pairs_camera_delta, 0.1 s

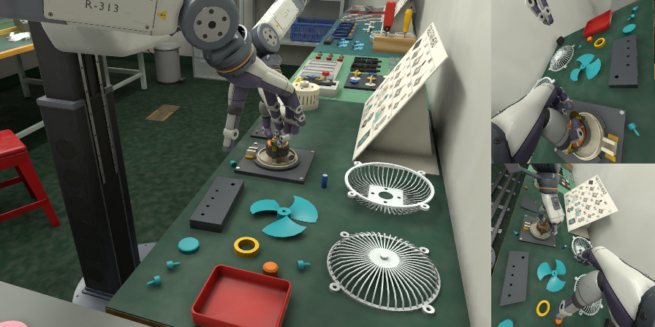R 18 -47 642, 0 88 47, 74 -31 59, 96, tips 15 -12 123, 21 106 124, 4 106 125, -13 107 122, -28 104 102. L 66 -45 899, 3 87 49, -42 -44 79, 10, tips 18 -29 107, 18 -64 108, 7 -44 74, -10 -41 65, -21 -39 59. Base. Camera 459, 0 -88 -48

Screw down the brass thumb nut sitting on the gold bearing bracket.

R: position x=+0 y=+0 z=+0 | L: position x=+0 y=+0 z=+0 grip=-8 thumb thumb_x=+1 thumb_y=-6 thumb_z=-1 index index_x=+1 index_y=+8 index_z=-1 middle middle_x=+0 middle_y=+0 middle_z=+0 ring ring_x=+0 ring_y=+0 ring_z=-1 little little_x=+0 little_y=+0 little_z=+0 | base forward=+0 left=+0 turn_left=+0.0
